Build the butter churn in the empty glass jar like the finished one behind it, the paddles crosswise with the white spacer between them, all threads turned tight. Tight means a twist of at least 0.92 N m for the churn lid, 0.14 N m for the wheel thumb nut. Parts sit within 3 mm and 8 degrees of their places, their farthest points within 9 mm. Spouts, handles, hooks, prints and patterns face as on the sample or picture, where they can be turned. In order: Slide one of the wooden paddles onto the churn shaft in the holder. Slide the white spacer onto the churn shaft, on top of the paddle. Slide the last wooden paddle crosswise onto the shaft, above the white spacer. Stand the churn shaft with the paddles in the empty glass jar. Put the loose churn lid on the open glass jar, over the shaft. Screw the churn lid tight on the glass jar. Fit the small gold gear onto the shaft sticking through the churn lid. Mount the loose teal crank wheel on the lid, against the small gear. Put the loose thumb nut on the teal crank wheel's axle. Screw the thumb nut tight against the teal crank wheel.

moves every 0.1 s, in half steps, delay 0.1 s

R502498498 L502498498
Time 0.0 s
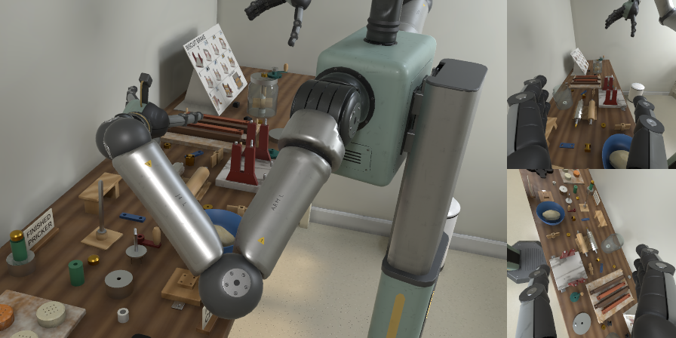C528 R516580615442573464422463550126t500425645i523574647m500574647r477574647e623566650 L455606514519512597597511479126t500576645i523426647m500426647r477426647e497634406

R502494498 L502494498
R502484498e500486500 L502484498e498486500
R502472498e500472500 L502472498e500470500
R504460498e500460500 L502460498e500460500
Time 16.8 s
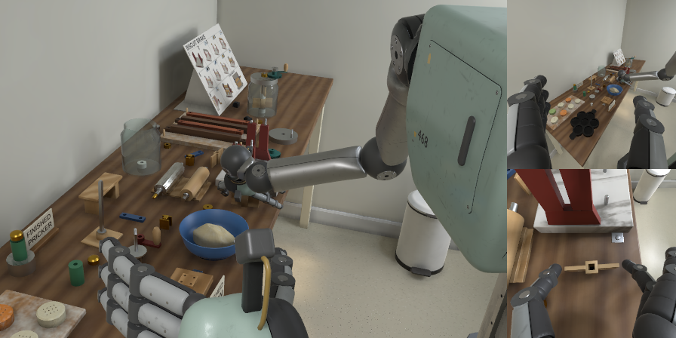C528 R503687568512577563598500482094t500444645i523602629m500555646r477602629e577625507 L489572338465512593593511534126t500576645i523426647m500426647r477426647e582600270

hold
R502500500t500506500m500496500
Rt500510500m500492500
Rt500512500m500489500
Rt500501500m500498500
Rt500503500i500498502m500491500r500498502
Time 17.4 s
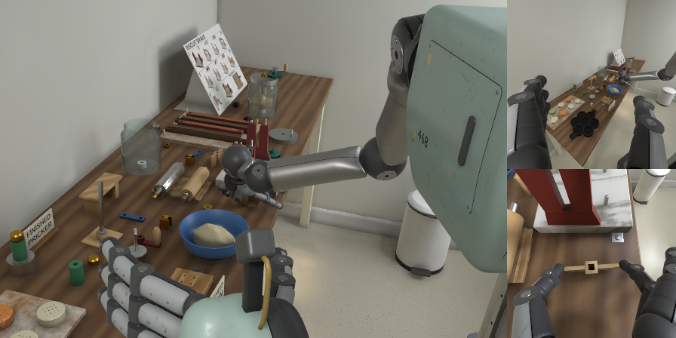C528 R503687568512577563598500482080t500451645i523602629m500549646r477602629e577625507 L489572338465512593593511534126t500576645i523426647m500426647r477426647e582600270

Rt500512499i500496503m500478498r500496503
Rt500523498i500494505m500464494r500494505
Rt500524497i500494505r500494505
Rt500527496i500494505m500464492r500494505
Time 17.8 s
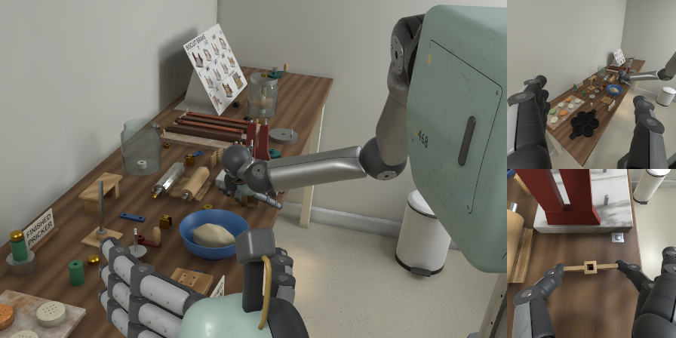C528 R503687568512577563598500482075t500451645i523600631m500544646r477600631e577625507 L489572338465512593593511534126t500576645i523426647m500426647r477426647e582600270

Ri500493505r500493505
Rt500525497i500493504m500465493r500493504
Rt500524497i500493504m500466493r500493504
Rt500523497i500493504m500468493r500493504
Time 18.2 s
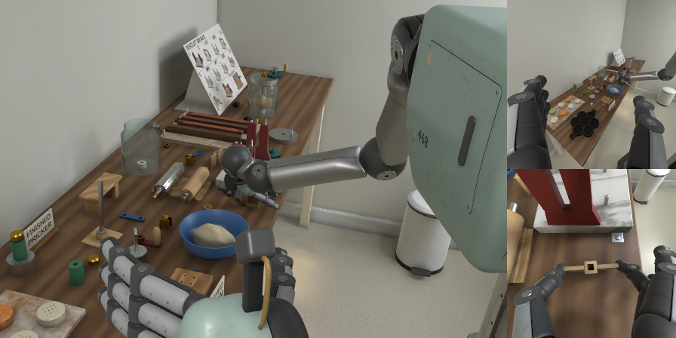C528 R503687568512577563598500482073t500453645i523591637m500544646r477591637e577625507 L489572338465512593593511534126t500576645i523426647m500426647r477426647e582600270

Ri500494504m500468494r500494504
Rt500522498i500494503m500469494r500494503
Ri500494503r500494503
R498484498500498500500i500494503r500494503
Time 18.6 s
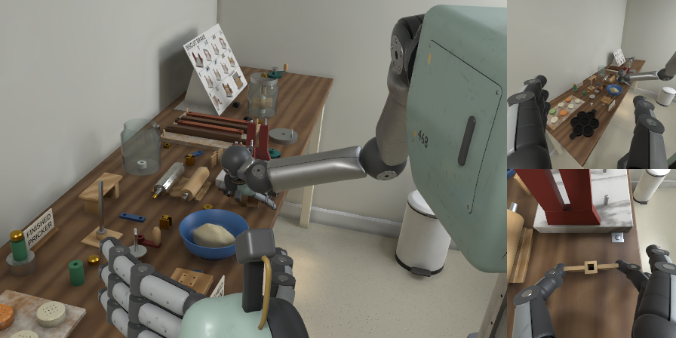C528 R503687568512577563598500482074t500453645i523585641m500544646r477585641e577625507 L489572338465512593593511534126t500576645i523426647m500426647r477426647e582600270

R493458493500496500500
R474446481500486500500
R447450463500470500500
R432458451500462500500
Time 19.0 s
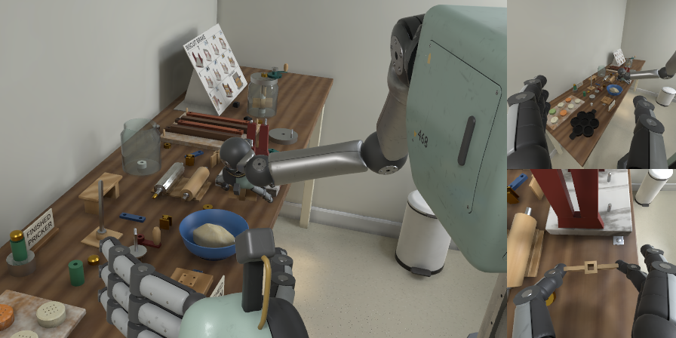C528 R501681566510577563599500485074t500453645i523579644m500544646r477579644e578622511 L489572338465512593593511534126t500576645i523426647m500426647r477426647e582600270

R425458447500458502500t500525496m500465492
R423458447500458502500t500526496m500464492
R421458446500458500500
R420458448500458500500
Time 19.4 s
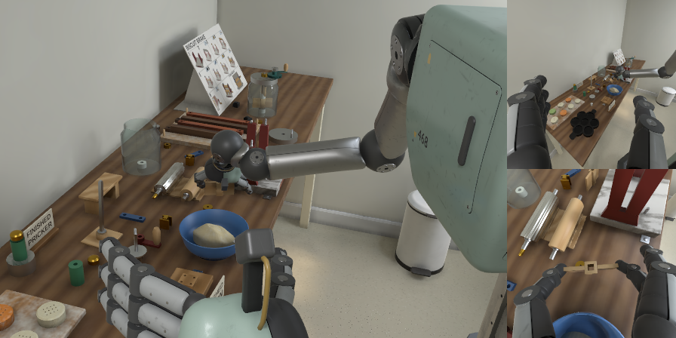C528 R483671554489577563598500517073t500453645i523578645m500544646r477578645e576622511 L489572338465512593593511534126t500576645i523426647m500426647r477426647e582600270

R422458449498458502500
R424458449498458502500
R423458447500458502500e470522461
R422458449500458502500
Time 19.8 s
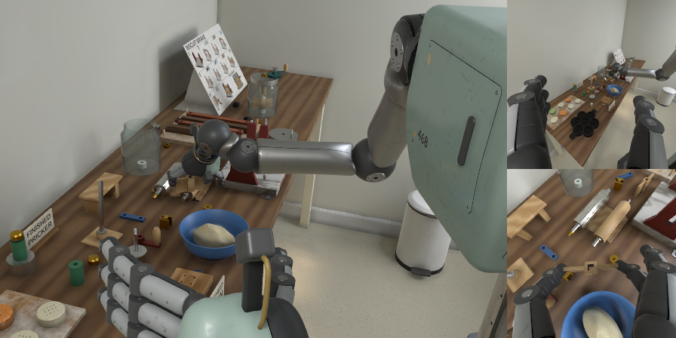C528 R465662542470577556588500548073t500453645i523578645m500544646r477578645e571626505 L489572338465512593593511534126t500576645i523426647m500426647r477426647e582600270

R424458451500458502500
R424458449500460502500
R420456448500458502500
R422456451500458500500
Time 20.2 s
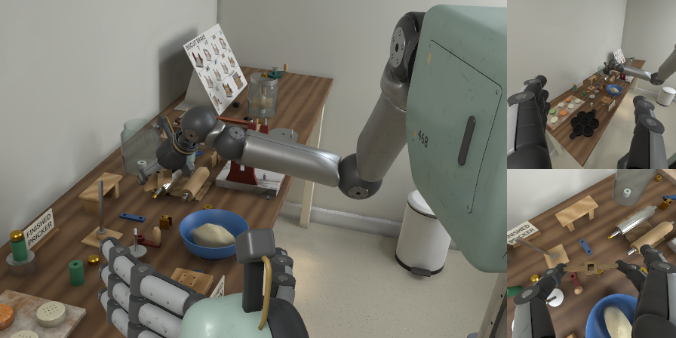C528 R447653531453577544569500573073t500453645i523578645m500544646r477578645e561631493 L489572338465512593593511534126t500576645i523426647m500426647r477426647e582600270

R420456448500458500500
R428460453500462502500
R443468465498470502500
R464478479498480500500e456488476
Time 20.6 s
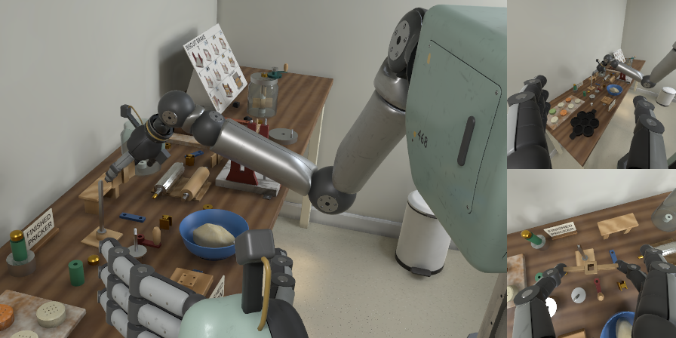C528 R429644519442577528543499590073t500453645i523578645m500544646r477578645e544632479 L489572338465512593593511534126t500576645i523426647m500426647r477426647e582600270

R487488491500490500500
hold
hold
hold
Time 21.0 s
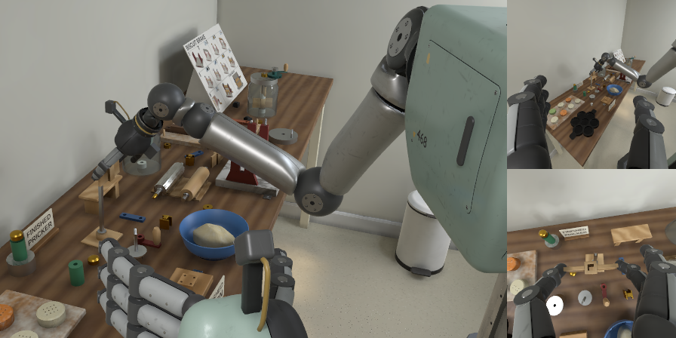C528 R424642516440577522534500594073t500453645i523578645m500544646r477578645e539630476 L489572338465512593593511534126t500576645i523426647m500426647r477426647e582600270

hold
R483502514500504500500
R468504525502506498500
R470508525
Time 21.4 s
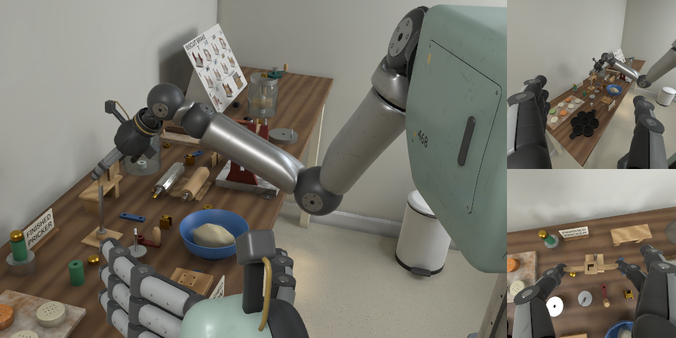C528 R423642517440577523535500594073t500453645i523578645m500544646r477578645e538629477 L489572338465512593593511534126t500576645i523426647m500426647r477426647e582600270

R480512520502502498500
R491508511
hold
hold
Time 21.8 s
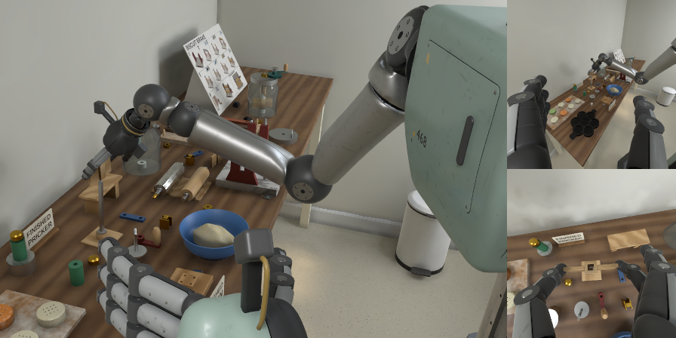C528 R417644521442577525537498593073t500453645i523578645m500544646r477578645e534626482 L489572338465512593593511534126t500576645i523426647m500426647r477426647e582600270

hold
R502502500
R502508500
R502510500
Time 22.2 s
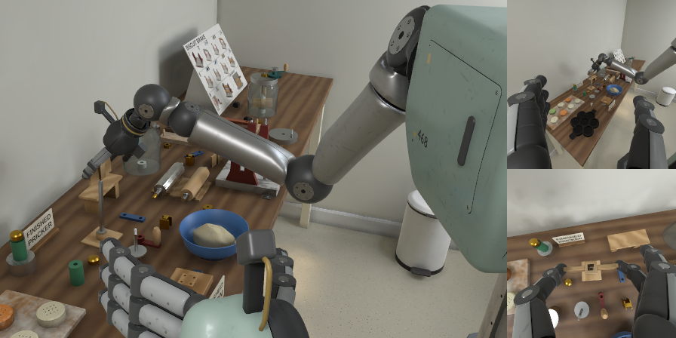C528 R417644521442577525537498593073t500453645i523578645m500544646r477578645e534626482 L489572338465512593593511534126t500576645i523426647m500426647r477426647e582600270

R504508500
R504504500
hold
hold
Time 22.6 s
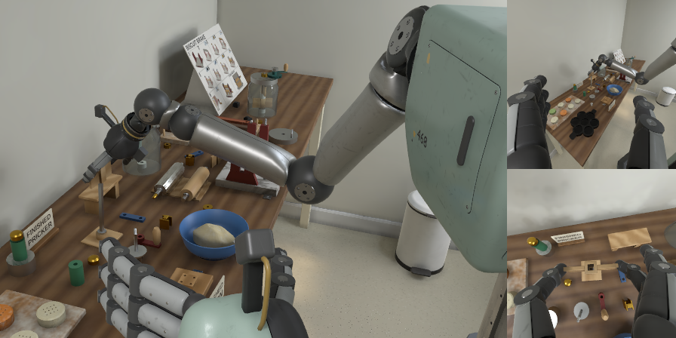C528 R418646521442577525537498593073t500453645i523578645m500544646r477578645e535627482 L489572338465512593593511534126t500576645i523426647m500426647r477426647e582600270

R498506500
R496516502
R492524501
R490532501
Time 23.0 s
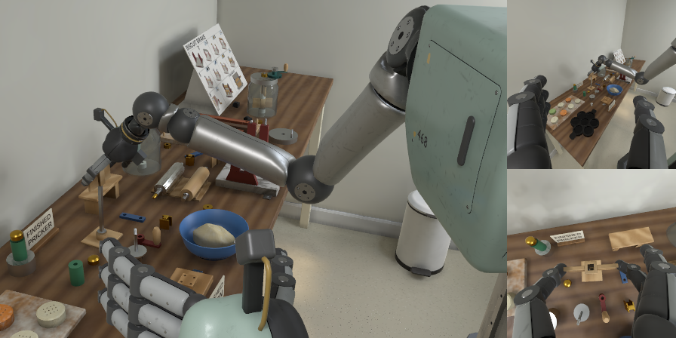C528 R417649521442577525537498593073t500453645i523578645m500544646r477578645e535627482 L489572338465512593593511534126t500576645i523426647m500426647r477426647e582600270

R494546501
R500558502
R502564500e507502507
R504562500e505502507
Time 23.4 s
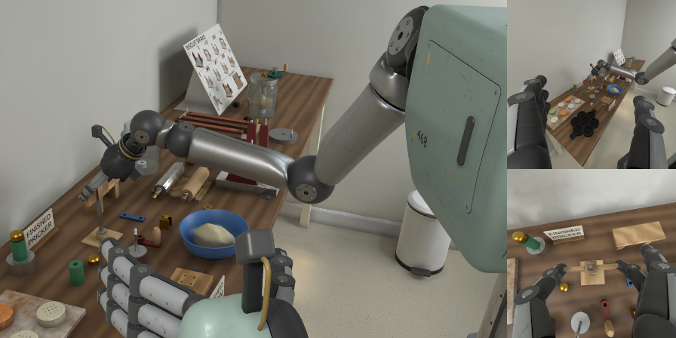C528 R415660520442577525537498593073t500453645i523578645m500544646r477578645e535627482 L489572338465512593593511534126t500576645i523426647m500426647r477426647e582600270

R504564502e504502502
R502562500e498500500
R502558500e496498500
R504550500e494498499
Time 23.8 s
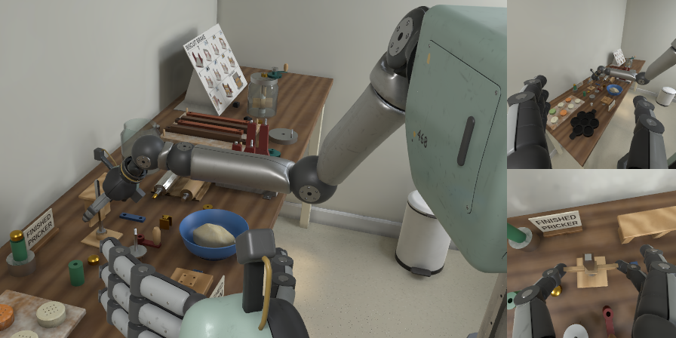C528 R415673521442577525537498593073t500453645i523578645m500544646r477578645e536627483 L489572338465512593593511534126t500576645i523426647m500426647r477426647e582600270

R504532500e494498499
R502518500e494498499
hold
hold
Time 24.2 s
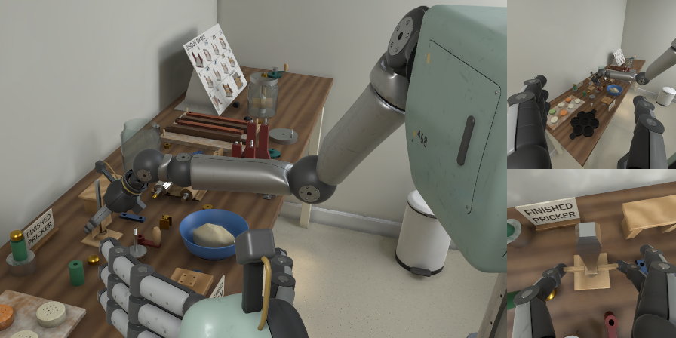C528 R415681520442577525537498593073t500453645i523578645m500544646r477578645e536627483 L489572338465512593593511534126t500576645i523426647m500426647r477426647e582600270

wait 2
Rt500521498m500470495
Rt500508500m500488499
Rt500499500m500500501
Rm500501500
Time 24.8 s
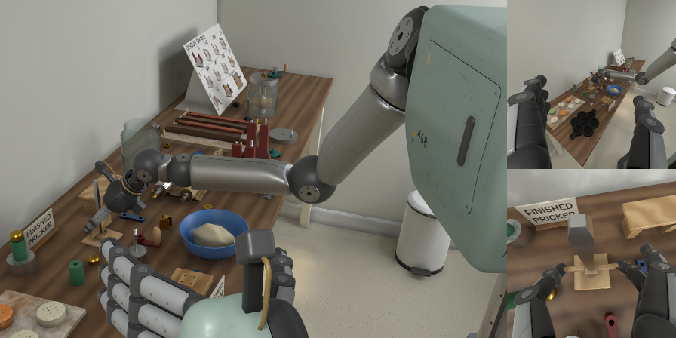C528 R415681521442577525537498593075t500452645i523578645m500544647r477578645e536627483 L489572338465512593593511534126t500576645i523426647m500426647r477426647e582600270

Rt500499500
Rm500500499
Rt500498501m500501500
Rt500496501m500504500
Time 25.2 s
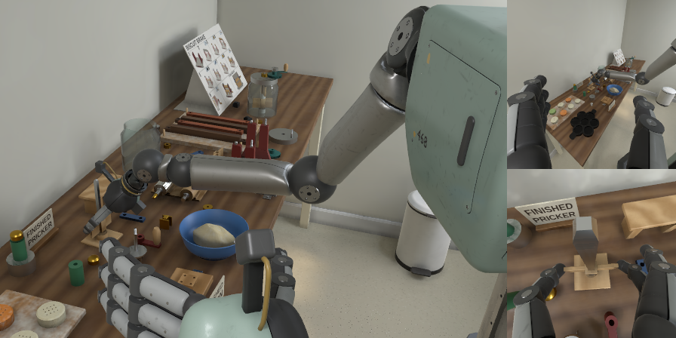C528 R415681521442577525537498593079t500450645i523578645m500547646r477578645e536627483 L489572338465512593593511534126t500576645i523426647m500426647r477426647e582600270

Rt500496501
Rt500496500i500507497m500504500r500507497
Rt500495500i500513493m500506500r500513493
Rt500495499i500514492r500514492
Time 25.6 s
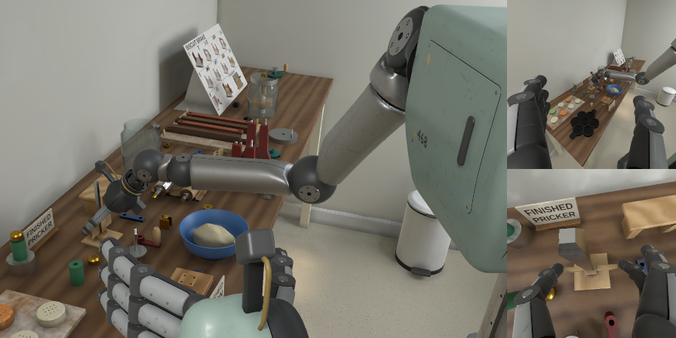C528 R415681521442577525537498593086t500447646i523579644m500550647r477579644e536627483 L489572338465512593593511534126t500576645i523426647m500426647r477426647e582600270

Rt500496499i500513491r500513491
Rt500498499i500512491r500512491
R502496500t500500499i500510493r500510493
R502476500t500501500
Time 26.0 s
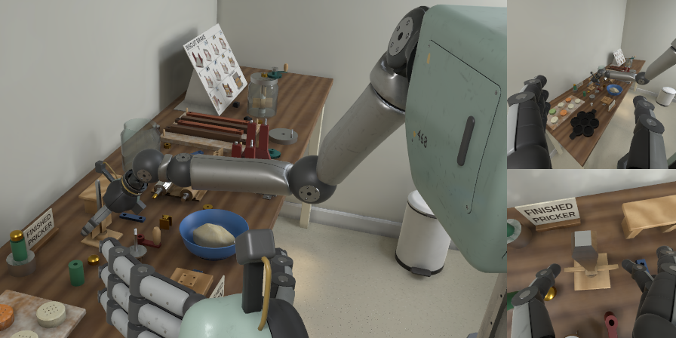C528 R415681520442577525537498593095t500442645i523595635m500555647r477595635e536627483 L489572338465512593593511534126t500576645i523426647m500426647r477426647e582600270

R502450500i500504497r500504497
R502428500
R502416500
R502414500
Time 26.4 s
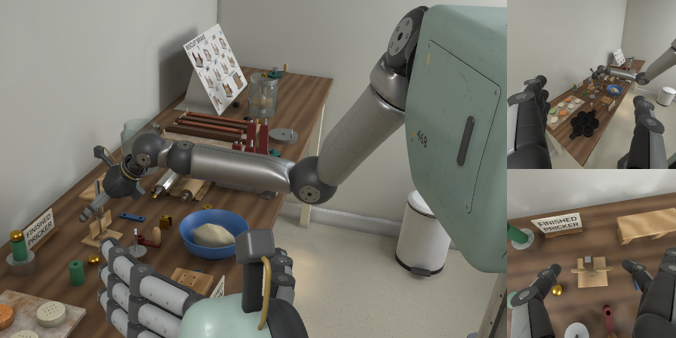C528 R415669520442577525537498593094t500443645i523602629m500555647r477602629e537627482 L489572338465512593593511534126t500576645i523426647m500426647r477426647e582600270

R502412500
R502424502
R502440502e485490507
R502468502e489494509
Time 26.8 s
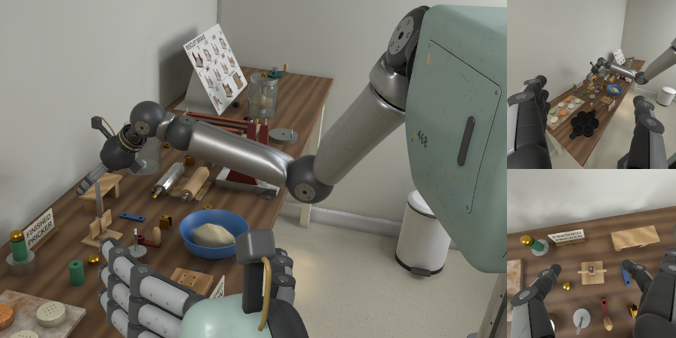C528 R415652520442577525537498593094t500443645i523602629m500555647r477603629e534627482 L489572338465512593593511534126t500576645i523426647m500426647r477426647e582600270

R502488502
hold
hold
hold
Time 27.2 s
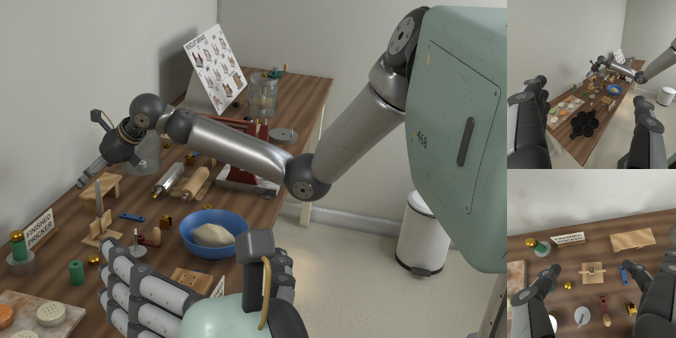C528 R415649520442577525537498593094t500443645i523602629m500555647r477603629e534626483 L489572338465512593593511534126t500576645i523426647m500426647r477426647e582600270

hold
R515498471498510498500t500503500m500497500
R526498438496520498500t500506500m500494500
R534498415496528498500t500510500m500490500
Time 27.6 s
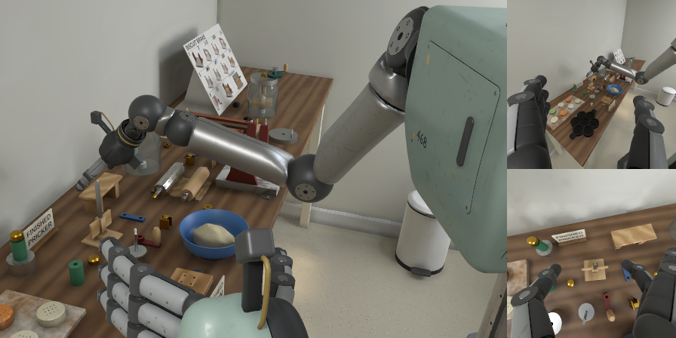C528 R416649518443578526540498592093t500443645i523602629m500554647r477603629e535627483 L489572338465512593593511534126t500576645i523426647m500426647r477426647e582600270

R541500403496532496500t500511500m500489500
R544500398494530495500m500488500
R544502400494528497500t500506500m500488500
R541500403496528496500t500505500m500488500
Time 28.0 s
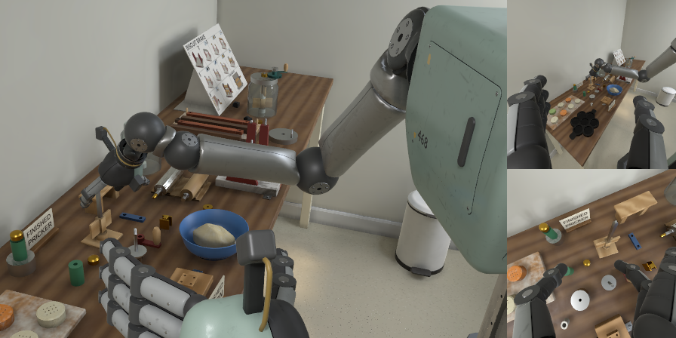C528 R425649494453580536561500579070t500454645i523603629m500541647r477603629e538626490 L489572338465512593593511534126t500576645i523426647m500426647r477426647e582600270

R541504403496530496500t500506500m500488500
R536522411494532495500t500507500m500495500
R534546415494532495500t500509500m500495500
R529564426494532495500t500511500m500497500
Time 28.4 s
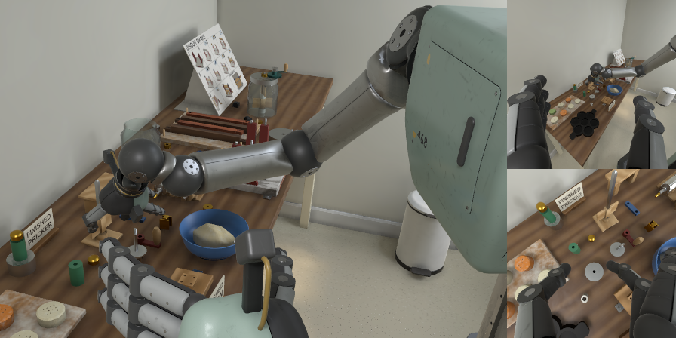C528 R434653473464583543578501563053t500460645i523603629m500530647r477603629e530619495 L489572338465512593593511534126t500576645i523426647m500426647r477426647e582600270

R526576434494534495500t500501500
R524582442494532495500t500506499i500499501m500488498r500499501
R521582446494530497500t500502500i500500499m500499500r500500499e479510422
R518572454496526498500t500505500e481508420
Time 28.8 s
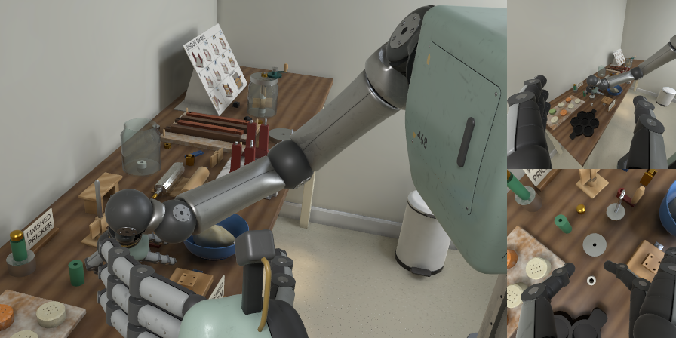C528 R439671459478586547591500541041t500466645i523602629m500524646r477602629e524620484 L489572338465512593593511534126t500576645i523426647m500426647r477426647e582600270

R513552465496518498500t500502500m500503500e486506430
R510526483498508500500t500504500i500502498m500502500r500502498
R504506496i500502498m500501500r500502498
hold
